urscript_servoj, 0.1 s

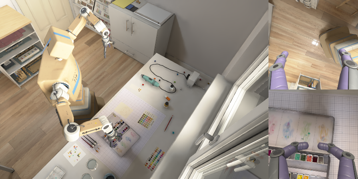R joints 110 74 -121 102 -67 -21 -110, 400 -559 36, 29 -28 -91, -70 -71 0, 20, tips 0 -19 130, 0 18 131. L joints 131 40 -112 112 -83 28 -132, 370 291 192, 0 0 -100, -34 -94 0, 126, tips 0 75 146, 0 -74 147. Torso joints 396. Base. Camera 440 -961 1406, 9 54 -84, 99 -13 2
servoj([1.9170, 1.2964, -2.1045, 1.7812, -1.1619, -0.3742, -1.9209]) # right
rq_move(215) # right
set_thumb([0.000, -0.019, 0.130]) # right
set_index([0.000, 0.018, 0.131]) # right
servoj([2.2950, 0.6980, -1.9578, 1.9474, -1.4476, 0.4836, -2.3104]) # left
rq_move(0) # left
set_thumb([0.000, 0.075, 0.146]) # left
set_index([0.000, -0.074, 0.147]) # left
set_torso([0.396])
set_base([0.000, 0.000, 0.0000])

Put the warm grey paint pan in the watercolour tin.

servoj([1.9301, 1.2857, -2.0867, 1.6990, -1.2120, -0.2186, -1.9622]) # right
rq_move(213) # right
set_index([0.000, 0.019, 0.131]) # right
